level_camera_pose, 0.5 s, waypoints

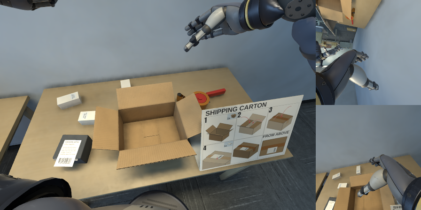R 84 196 379, -75 66 7, 17 9 98, 96, tips 15 -12 123, 21 106 124, 4 106 125, -13 107 122, -28 104 102. L -347 101 529, 35 -38 86, -71 -70 -2, 94, tips 15 7 124, 21 -101 125, 4 -102 125, -12 -102 122, -28 -101 104. Base. Head 12 53. Camera 692, 0 80 61, 100 0 0
R521549345425566507517509598096t500500500i500500500m500500500r500500500l500500500 L413525382535462586429430498094t500500500i500500500m500500500r500500500l500500500 B500500500 E500500

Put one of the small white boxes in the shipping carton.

L393521391493455589404480482092t500499500i500501500m500502500r500502500l500500501
